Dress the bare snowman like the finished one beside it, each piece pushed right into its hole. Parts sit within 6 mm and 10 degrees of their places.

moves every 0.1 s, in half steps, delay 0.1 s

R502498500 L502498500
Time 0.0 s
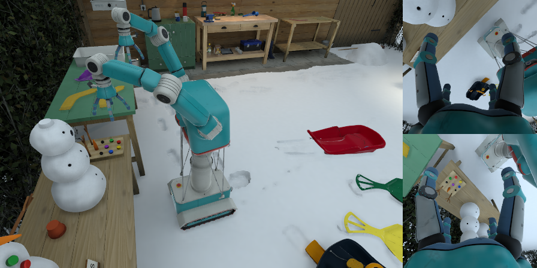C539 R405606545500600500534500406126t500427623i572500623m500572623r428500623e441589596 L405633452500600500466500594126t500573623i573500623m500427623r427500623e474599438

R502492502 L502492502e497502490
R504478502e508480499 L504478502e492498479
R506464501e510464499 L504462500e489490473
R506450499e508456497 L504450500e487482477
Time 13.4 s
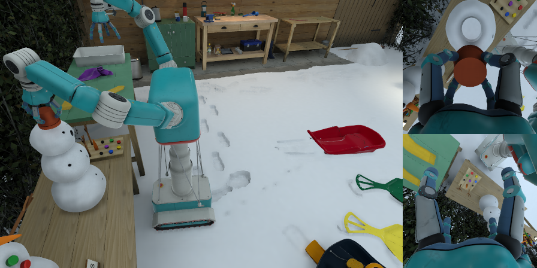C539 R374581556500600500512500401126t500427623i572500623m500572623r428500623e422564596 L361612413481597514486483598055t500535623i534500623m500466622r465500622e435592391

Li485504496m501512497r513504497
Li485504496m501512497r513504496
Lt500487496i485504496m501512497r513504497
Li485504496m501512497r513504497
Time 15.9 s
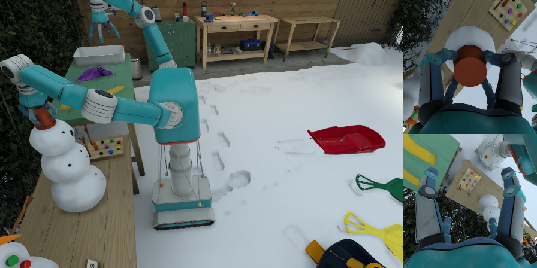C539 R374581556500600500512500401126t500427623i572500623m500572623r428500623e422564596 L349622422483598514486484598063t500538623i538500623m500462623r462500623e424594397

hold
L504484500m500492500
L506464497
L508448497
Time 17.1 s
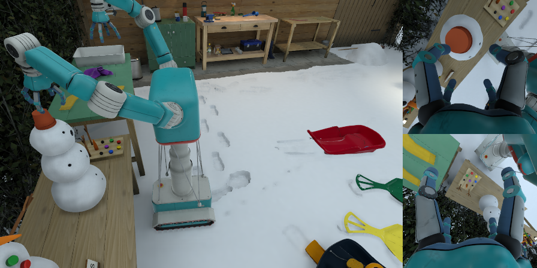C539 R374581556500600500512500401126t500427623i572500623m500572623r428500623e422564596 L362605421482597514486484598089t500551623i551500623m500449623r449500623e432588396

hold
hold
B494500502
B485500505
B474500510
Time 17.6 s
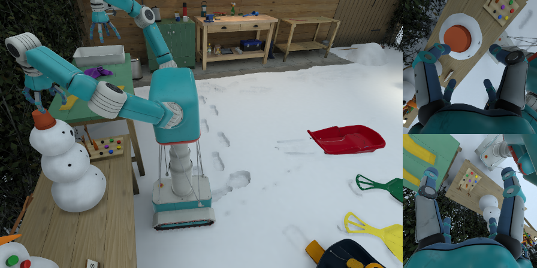C539 R374581556501600500512500401126t500427623i572500623m500572623r428500623e423564596 L363605421483598514486484598089t500551623i551500623m500449623r449500623e433588396

B464500514
B455500517
B447500521
B441500524
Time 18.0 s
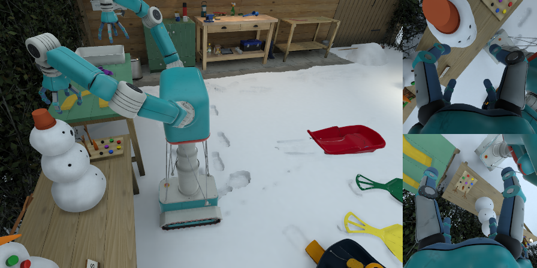C539 R388581556500600500515500401126t500427623i572500623m500572623r428500623e435564598 L381605421482598513483484597089t500551623i551500623m500449623r449500623e452588397

R506496499 B436500526
L504496500 B433501529
B432501531
L502498500 B433500535
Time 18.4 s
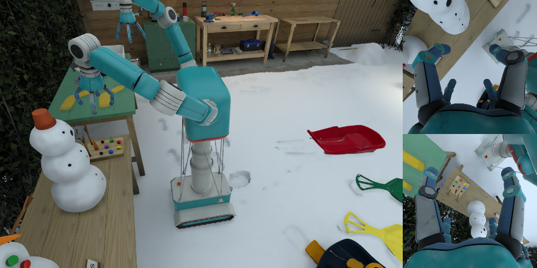C539 R413581556500600500520500402126t500427623i572500623m500572623r428500623e457564600 L412605421482597512479484596089t500551623i551500623m500449623r449500623e484588401

B436500536
B442501534
B448501534
B456500534
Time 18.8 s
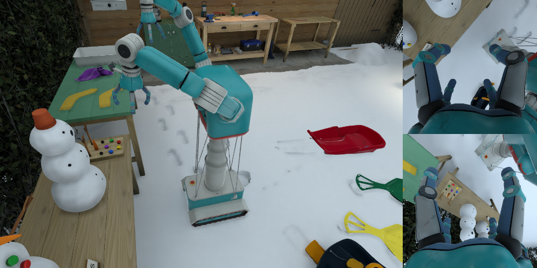C539 R438581558500600500525500403126t500427623i572500623m500572623r428500623e480564604 L445605423481597511473484595089t500551623i551500623m500449623r449500623e517588407

B465501531
B476501526
B487501523
L496500498 B497501513
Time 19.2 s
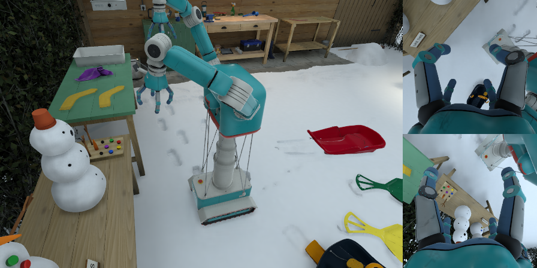C539 R452581558500600500530500405126t500427623i572500623m500572623r428500623e491564605 L466604423480597510469484594089t500551623i551500623m500449623r449500623e540588410

B507501497
R498498502 L496498502 B516501479
R498498504 L496498502 B525501459
L496500502 B532499440
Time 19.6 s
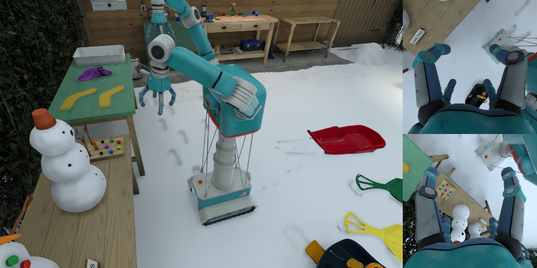C539 R448581556500600500530500405126t500427623i572500623m500572623r428500623e487564604 L461605421480597510469484594089t500551623i551500623m500449623r449500623e531588409

R496500502 L494500503 B539498426
L494498503 B545496419
B549494416
R498498502 L498498502 B551492417
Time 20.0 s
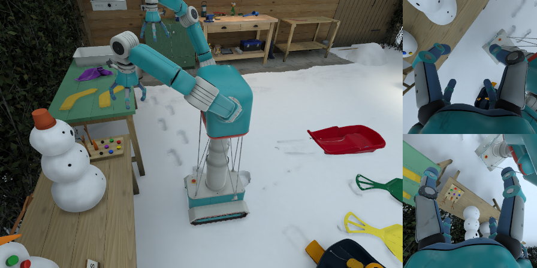C539 R439581568500600500515500401126t500427623i572500623m500572623r428500623e485564609 L430605433482597513484484597089t500551623i551500623m500449623r449500623e500588409

B553489423
B554487435
B551486448
L502498496 B546485456
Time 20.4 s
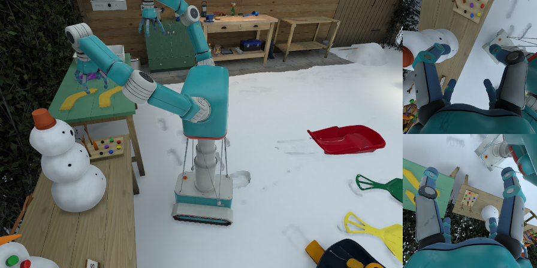C539 R430581591500600499487499401126t500427623i572500623m500572623r428500623e486564617 L385605463487598518511484598089t500551623i551500623m500449623r449500623e446588420

R504496498 B541483464
B536482473
B530480484
L502498498 B523479495
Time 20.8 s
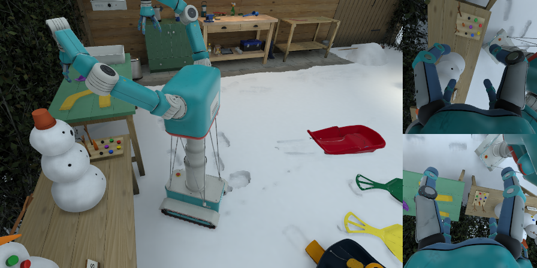C539 R424581607500600499469500405126t500427623i572500623m500572623r428500623e485564623 L356605490490598520530484594089t500551623i551500623m500449623r449500623e405588438

B514478507
R508494495 L509494495
hold
hold
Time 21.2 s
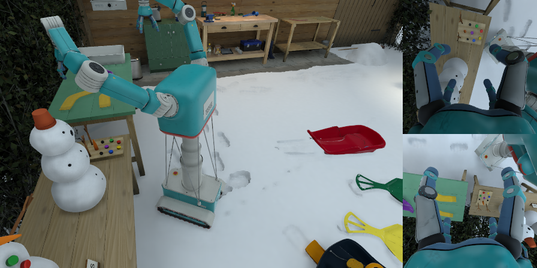C539 R420581609500600499468499405126t500427623i572500623m500572623r428500623e481564624 L351605492491598520530484594089t500551623i551500623m500449623r449500623e403588439

hold
hold
hold
hold
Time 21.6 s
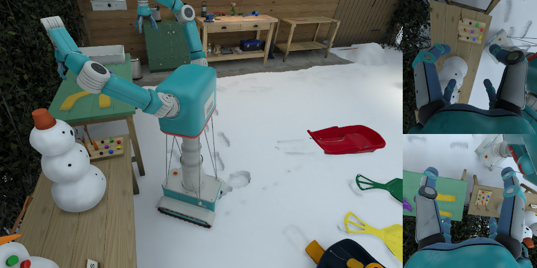C539 R420581608500600499469500405126t500427623i572500623m500572623r428500623e480564624 L352605491490598520529484594089t500551623i551500623m500449623r449500623e404588438

hold
hold
hold
L498514500500492500500t500490500i491500500m500509500r509500500 B500500500
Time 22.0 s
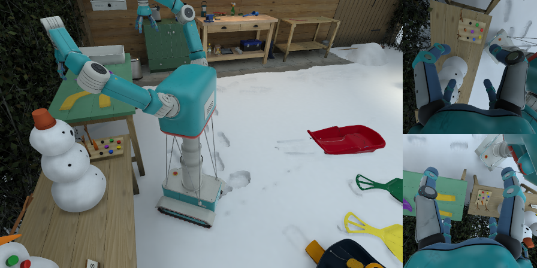C539 R420581608500600500469500405126t500427623i572500623m500572623r428500623e480564624 L352605491490598520529484594089t500551623i551500623m500449623r449500623e404588438

L492534503500482498500t500487500i487500500m500512500r513500500
L487558506498474496500t500488500i488500500m500512500r512500500
L479578506498468496500t500499500i498500500m500502500r502500500
L477588509498464496500t500491498i486500497m500515497r514500497
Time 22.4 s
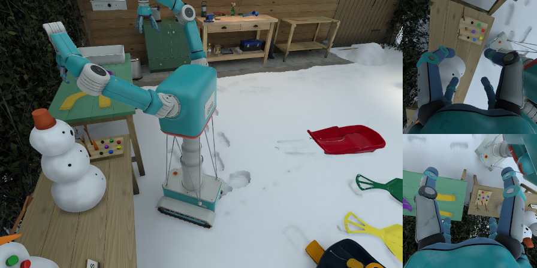C539 R421581608500600499469500405126t500427623i572500623m500572623r428500623e480564624 L350612491489598518518484597068t500540623i541500623m500458623r459500623e403590436

L479584506500464496500t500497500i497500500m500503500r503500500
L481580506500464496500t500496500i496500500m500504500r504500500e488516499
L479582506497462494500t500488497i484500496m500516496r516500496e487514508
L477584509497462494500t500499500i500500501m500501500r500500501
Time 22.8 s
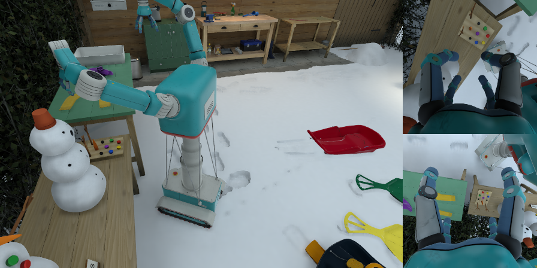C539 R420581608500600500469500405126t500427623i572500623m500572623r428500623e480564624 L345631493488598514491485598057t500535623i535500622m500465623r465500622e400595435

L477586509497464494500m500497501
L477586507497464494500t500506502
L477588507497464494500
L475592509497464494500
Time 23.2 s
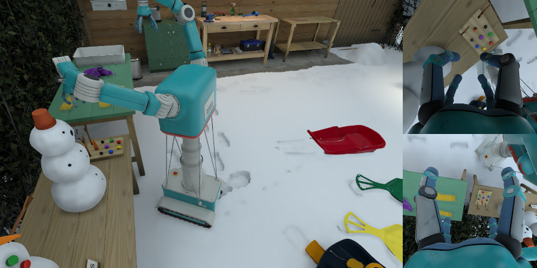C539 R420581608500600500469500405126t500427623i572500623m500572623r428500623e480564624 L339653495491599508460489591054t500534623i534500623m500466623r466500623e394601440

L473596509495464494500e470530534
L473598507495464494500e470532538
L473598507495464494500
L473602507495464492500
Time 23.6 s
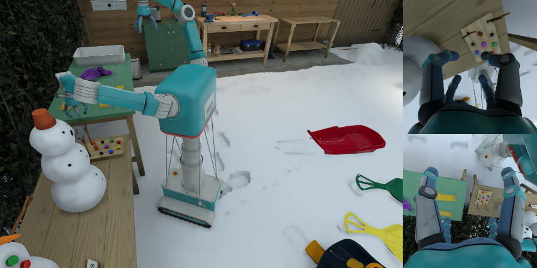C539 R420581608500600500469500405126t500427623i572500623m500572623r428500623e480564624 L333671497493600503439493579056t500535623i534500623m500466623r465500623e389606445

L473602507495464492500
L475598507495466494500
L477590507495468494500
L484570504495474494500
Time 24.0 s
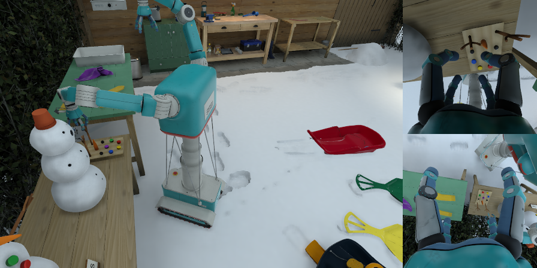C539 R420581608500600500469500405126t500427623i572500623m500572623r428500623e480564624 L327694498499600499420500560056t500535623i534500623m500466623r465500623e382619455

L492548501498482496500
L498524498
hold
hold
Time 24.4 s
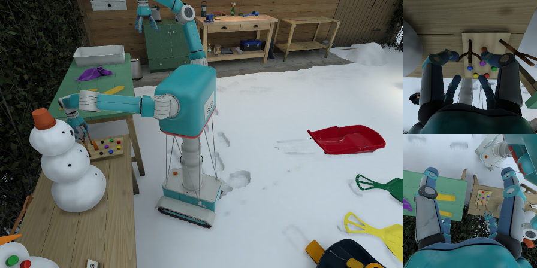C539 R420581608500600500469500405126t500427623i572500623m500572623r428500623e480564624 L325706498503600497413504548056t500535623i534500623m500466623r465500623e379628461

hold
L500516500500498502500t500495500i495500500m500504500r505500500
L500538498m500505500
L502550496500498502500t500495500i495500500r505500500
